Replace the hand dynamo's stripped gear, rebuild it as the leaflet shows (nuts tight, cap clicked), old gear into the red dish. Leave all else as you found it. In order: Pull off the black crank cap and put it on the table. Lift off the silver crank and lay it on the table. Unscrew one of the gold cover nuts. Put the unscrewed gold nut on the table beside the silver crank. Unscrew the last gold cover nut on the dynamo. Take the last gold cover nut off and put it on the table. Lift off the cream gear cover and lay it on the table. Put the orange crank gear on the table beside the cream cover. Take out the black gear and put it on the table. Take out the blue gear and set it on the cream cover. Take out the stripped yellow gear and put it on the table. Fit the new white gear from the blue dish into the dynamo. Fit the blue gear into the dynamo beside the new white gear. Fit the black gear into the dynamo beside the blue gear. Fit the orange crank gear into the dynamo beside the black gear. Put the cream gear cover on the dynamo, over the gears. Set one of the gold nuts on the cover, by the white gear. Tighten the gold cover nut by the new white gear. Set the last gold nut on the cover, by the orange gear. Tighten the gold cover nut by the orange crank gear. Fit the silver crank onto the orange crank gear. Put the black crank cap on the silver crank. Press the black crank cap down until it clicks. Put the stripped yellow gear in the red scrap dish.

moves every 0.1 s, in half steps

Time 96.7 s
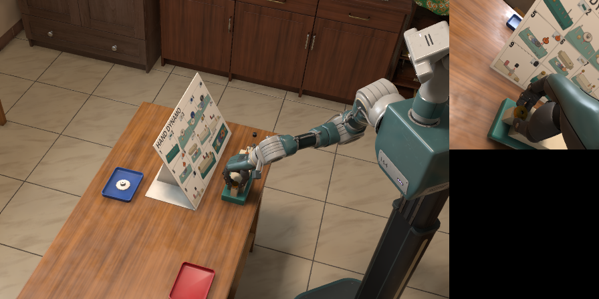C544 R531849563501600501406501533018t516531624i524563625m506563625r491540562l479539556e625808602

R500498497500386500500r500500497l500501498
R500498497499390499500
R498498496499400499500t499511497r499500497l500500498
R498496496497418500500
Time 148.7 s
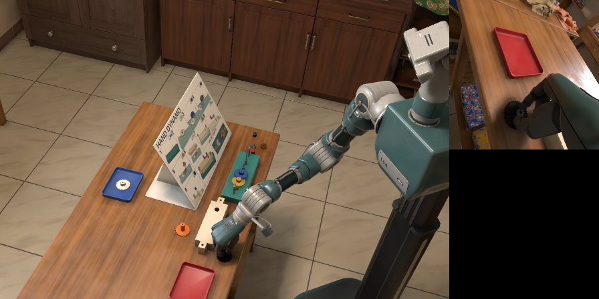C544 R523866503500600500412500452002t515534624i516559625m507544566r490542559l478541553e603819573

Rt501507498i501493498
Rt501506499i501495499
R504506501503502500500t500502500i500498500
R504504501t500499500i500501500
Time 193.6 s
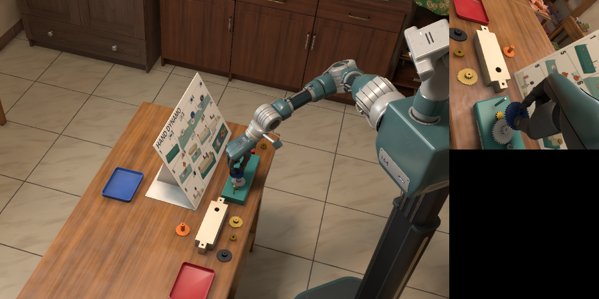C544 R533843575500600500411500454003t515534624i516559625m506545564r490542557l478541552e622777629

R528538564e534480510
R516528539e517488505
R508514515e506494503
Re499496501
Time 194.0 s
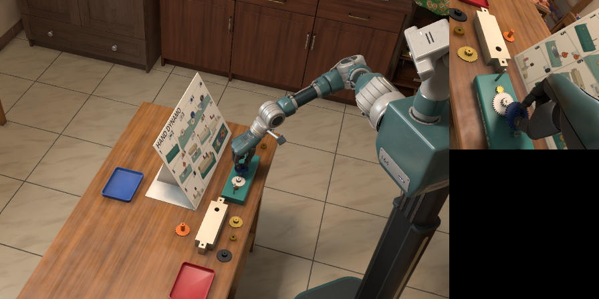C544 R537849585500600500411500454003t515534624i516559625m506545564r490542557l478541552e628774630

hold
hold
R501500499
R501500499499498499500
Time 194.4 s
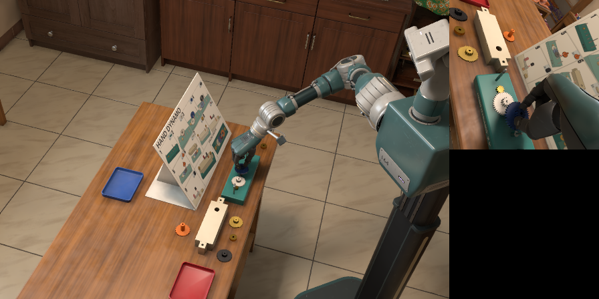C544 R537849585500600500411500454003t515534624i516559625m506545564r490542557l478541552e628774630

R501504499497498497500
R500506500496500496500
R501508499
R500510497
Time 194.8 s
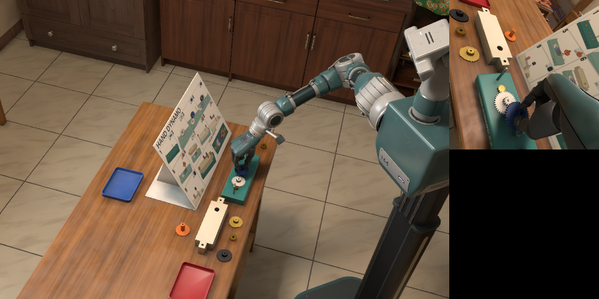C544 R537851585502600498411501454003t515534624i516559625m506545564r490542557l478541552e626773631

R503512497
R501512499
R501510499t503508498
R501510499
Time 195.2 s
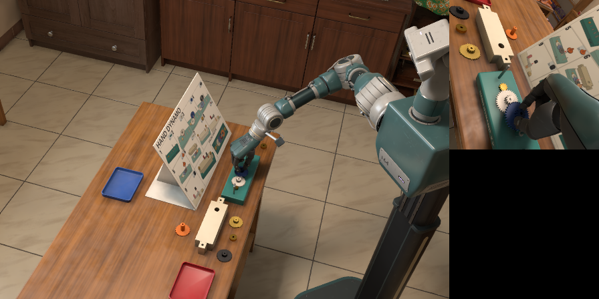C544 R537853585502600498411501454003t515534624i516559625m506545564r490542557l478541552e626774630

R501512499
R501512499
R500510497
R501510499
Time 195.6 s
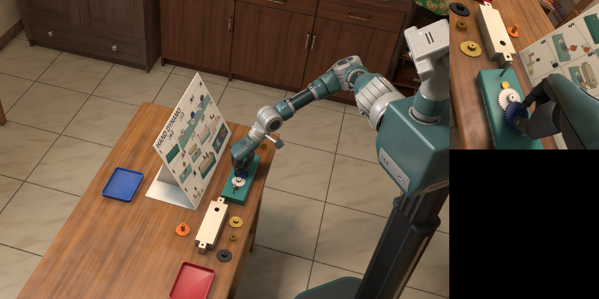C544 R537856585502600498411501454003t516534624i516559625m506545564r490542557l478541552e625775630

hold
hold
R500500497
hold
hold
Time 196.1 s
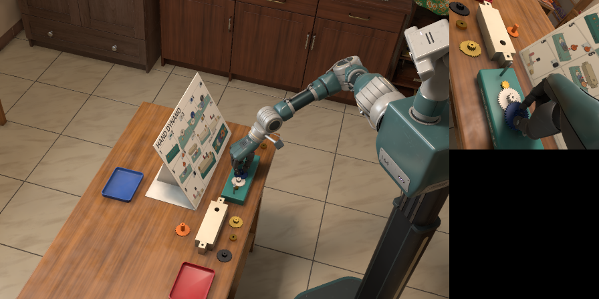C544 R537856585502600498411501454003t516534625i516559625m506545564r490542557l478541552e625775630

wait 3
R503498497t500504499i500497499
R503498497499502499500t500501500i500499500
R501498499499500501500t500499500i500501500
R501498499499498501500t501498500i500501500
Rt501498500i500502500
